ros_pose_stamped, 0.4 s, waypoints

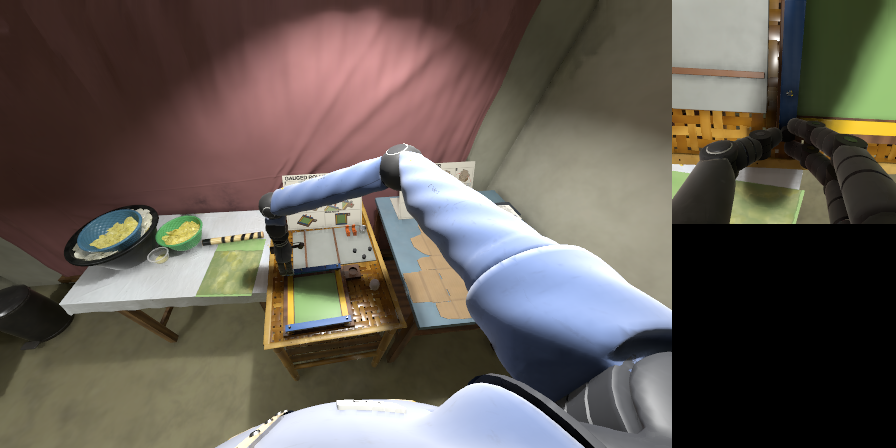R 720 110 80, 0 0 -100, -100 2 0, 4, tips 0 -14 176, 15 14 178, -15 11 177. Base. Camera 140 -15 933, 69 -11 -72, -16 -99 0
pose: {position: {x: 0.7197, y: 0.1099, z: 0.0799}, orientation: {x: 0.701, y: -0.713, z: 0.000, w: 0.000}}
gripper: {position: 0.0036}
thumb: {thumb_x: 0.0000, thumb_y: -0.0137, thumb_z: 0.1762}
index: {index_x: 0.0152, index_y: 0.0139, index_z: 0.1776}
middle: {middle_x: -0.0152, middle_y: 0.0110, middle_z: 0.1770}
base: {forward: 0.0000, left: 0.0000, turn_left: 0.000}

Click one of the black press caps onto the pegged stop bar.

pose: {position: {x: 0.7197, y: 0.1100, z: 0.0833}, orientation: {x: 0.701, y: -0.713, z: 0.000, w: -0.001}}
gripper: {position: 0.0091}
thumb: {thumb_x: 0.0000, thumb_y: -0.0174, thumb_z: 0.1763}
index: {index_x: 0.0152, index_y: 0.0176, index_z: 0.1779}
middle: {middle_x: -0.0152, middle_y: 0.0146, middle_z: 0.1772}
